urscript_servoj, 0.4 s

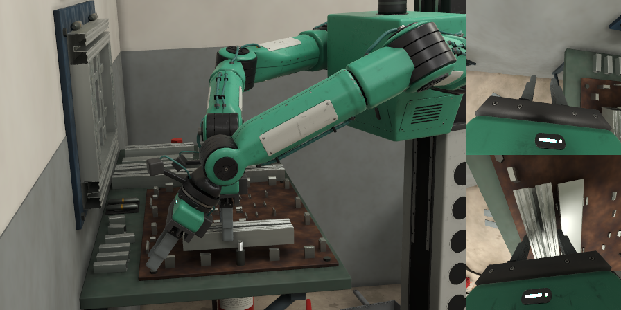R joints 88 -19 -105 47 98 -78 83, 617 225 60, 1 0 -100, -31 -95 0, 56. L joints 105 42 -133 69 -60 29 171, 816 387 101, 54 -22 -81, -37 -93 0, 31. Torso joints 606. Base. Camera 1105 1434 563, -37 -89 -26, -92 40 -4
servoj([1.5443, -0.3364, -1.8331, 0.8162, 1.7179, -1.3630, 1.4538]) # right
rq_move(126) # right
servoj([1.8332, 0.7393, -2.3215, 1.1975, -1.0419, 0.5078, 2.9784]) # left
rq_move(184) # left
set_torso([0.606])
set_base([0.000, 0.000, 0.0000])

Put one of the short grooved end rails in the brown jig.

servoj([1.5276, -0.3368, -1.8366, 0.8112, 1.7084, -1.3534, 1.4505]) # right
rq_move(149) # right
set_base([0.000, 0.000, 0.0001])
